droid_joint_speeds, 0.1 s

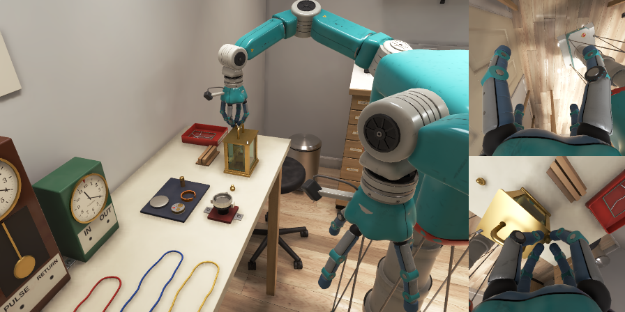R joints 100 69 -104 94 -71 72 -32, 493 -336 146, 1 0 -100, -35 -94 0, 17, tips 0 -16 123, 15 0 123, 0 15 122, -16 0 123. L joints 81 98 -61 135 -67 91 -9, 299 341 234, 0 0 -100, 40 -91 0, 126, tips 0 73 123, 73 0 123, 0 -73 123, -73 0 123. Torso joints 505. Base. Camera 473 663 604, 2 -86 -51, -100 -1 -3

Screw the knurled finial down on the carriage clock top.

[-0.18, 0.02, 0.26, -0.01, -0.10, 0.13, -2.14, 0.86, 0.000, 0.000, 0.000, 0.000, 0.000, 0.000, 0.000, 0.000, 0.000, 0.000, 0.000, 0.000, 0.00, 0.01, 0.00, 0.00, 0.00, 0.00, -0.01, 0.00, 0.000, 0.000, 0.000, 0.000, 0.000, 0.000, 0.000, 0.000, 0.000, 0.000, 0.000, 0.000, 0.000, 0.000, 0.000, 0.00]
